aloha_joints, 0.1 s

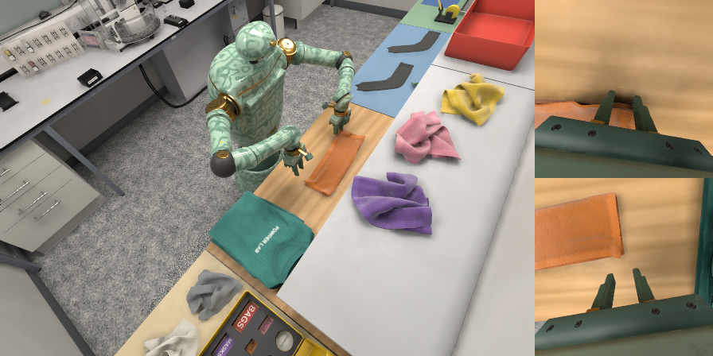R joints 116 49 -111 129 -125 89 51, 438 -189 95, 17 0 -99, 7 -100 1, 32. L joints 77 43 -78 114 109 -114 -84, 450 173 20, 0 0 -100, 19 98 0, 32. Torso joints 245. Base. Camera 817 -756 1054, -41 39 -82, 81 58 -12
[1.352, 0.746, -1.364, 1.997, 1.903, -1.981, -1.473, 0.29, 2.030, 0.848, -1.936, 2.250, -2.182, 1.547, 0.890, 0.29, 0.245, 0.000, 0.000, 0.000]

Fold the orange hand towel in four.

[1.417, 0.754, -1.363, 2.006, 1.983, -2.016, -1.449, 0.29, 2.029, 0.848, -1.937, 2.250, -2.182, 1.546, 0.889, 0.29, 0.245, 0.000, 0.000, 0.000]
